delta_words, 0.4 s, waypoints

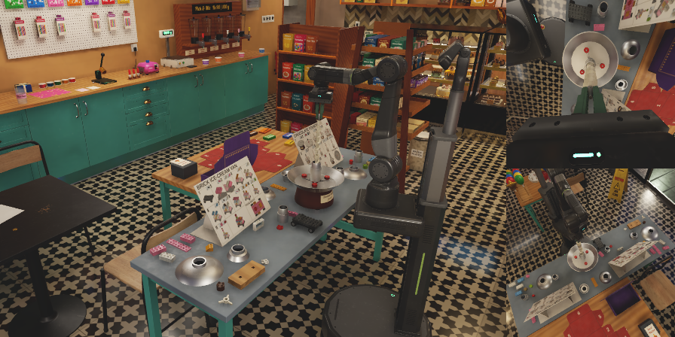R 329 615 2018, 0 100 -1, -92 0 38, 9. Base. Camera 1093, 0 41 91, 100 0 0

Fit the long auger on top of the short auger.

R right 1 down 15 away 1 close 9 B500500500
